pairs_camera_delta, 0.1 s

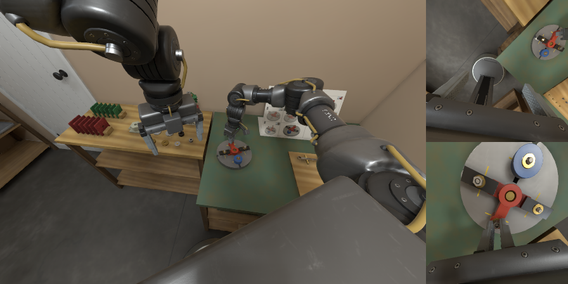R 107 -10 816, 0 65 76, -63 59 -51, 13. L -93 1 377, 0 66 76, 92 -30 26, 110. Base. Camera 675, 0 -65 -76

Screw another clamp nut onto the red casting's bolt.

R: position x=+1 y=+2 z=-1 rotation rx=+0.0 ry=+5.0 rz=+5.0 grip=-2 | L: position x=+1 y=+0 z=-1 rotation rx=+0.1 ry=+0.0 rz=+0.0 | base forward=+0 left=+0 turn_left=+0.0
